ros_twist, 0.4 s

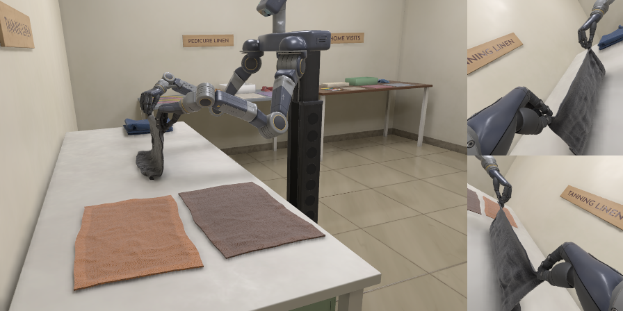R 635 -208 1010, 32 33 -89, 62 63 46, 0, tips 18 43 126, 22 55 127, 9 57 128, -13 47 121, -28 49 109. L 633 211 1009, 32 -32 -89, -63 63 -45, 0, tips 16 -45 123, 23 -56 127, 5 -41 121, -12 -47 122, -28 -49 110. Base. Camera 859 1609 1301, -33 -90 -28, -94 35 -3

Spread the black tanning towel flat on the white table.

right_twist: {linear: {x: -0.089, y: -0.002, z: -0.078}, angular: {x: -0.04, y: 0.05, z: -0.01}}
right_gripper: {position: 0.000}
right_thumb: {thumb_x: 0.000, thumb_y: 0.000, thumb_z: 0.000}
right_index: {index_x: 0.000, index_y: 0.000, index_z: 0.000}
right_middle: {middle_x: 0.000, middle_y: 0.000, middle_z: 0.000}
right_ring: {ring_x: 0.000, ring_y: 0.000, ring_z: 0.000}
right_little: {little_x: 0.000, little_y: 0.000, little_z: 0.000}
left_twist: {linear: {x: -0.085, y: 0.000, z: -0.080}, angular: {x: 0.04, y: 0.02, z: 0.01}}
left_gripper: {position: 0.000}
left_thumb: {thumb_x: 0.000, thumb_y: 0.000, thumb_z: 0.000}
left_index: {index_x: 0.000, index_y: 0.000, index_z: 0.000}
left_middle: {middle_x: 0.000, middle_y: 0.000, middle_z: 0.000}
left_ring: {ring_x: 0.000, ring_y: 0.000, ring_z: 0.000}
left_little: {little_x: 0.000, little_y: 0.000, little_z: 0.000}
cmd_vel: {linear: {x: 0.000, y: 0.000}, angular: {z: 0.000}}
